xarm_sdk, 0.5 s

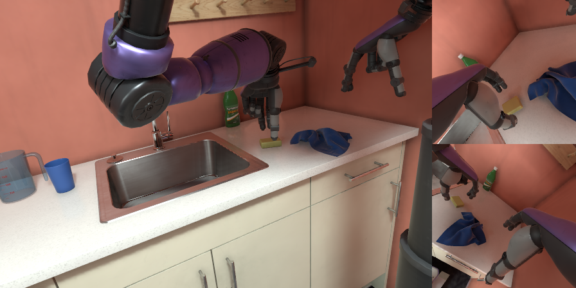R 444 -344 1097, 0 0 -100, 100 0 0, 168, tips 26 -19 216, 41 182 218, 11 183 219, -17 70 116, -37 69 105. L 626 -29 979, 0 0 -100, -92 39 0, 105, tips 26 -16 217, 42 -147 220, 11 -148 219, -17 -71 115, -38 -69 104. Camera -194 548 1306, 87 -36 -35, -42 -90 -12
right.set_servo_cartesian([443.7, -344.5, 1097.0, -179.8, 0.0, 90.0])
right.set_gripper_position(850)
right.move_thumb(26.3, -18.8, 216.1)
right.move_index(41.0, 182.2, 218.4)
right.move_middle(10.8, 183.1, 219.3)
right.move_ring(-17.1, 70.2, 116.0)
right.move_little(-37.1, 68.5, 104.8)
left.set_servo_cartesian([625.7, -29.3, 979.5, 179.9, -0.1, -113.1])
left.set_gripper_position(530)
left.move_thumb(26.4, -16.4, 217.2)
left.move_index(41.5, -147.2, 219.7)
left.move_middle(10.8, -147.6, 219.4)
left.move_ring(-16.9, -70.9, 115.3)
left.move_little(-37.7, -68.7, 104.3)

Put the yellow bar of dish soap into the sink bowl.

right.set_servo_cartesian([443.9, -344.3, 1096.9, -179.9, 0.0, 90.0])
right.move_thumb(26.1, -18.5, 216.2)
right.move_index(41.0, 182.3, 218.3)
right.move_middle(10.1, 183.1, 219.3)
right.move_ring(-17.9, 70.3, 115.8)
right.move_little(-36.6, 68.6, 104.6)
left.set_servo_cartesian([623.5, -24.9, 964.6, 179.8, 0.3, -114.3])
left.set_gripper_position(414)
left.move_thumb(26.5, -25.8, 217.2)
left.move_index(41.5, -139.5, 219.3)
left.move_middle(10.8, -138.4, 219.4)
left.move_ring(-17.0, -70.9, 114.7)
left.move_little(-37.4, -68.7, 104.4)
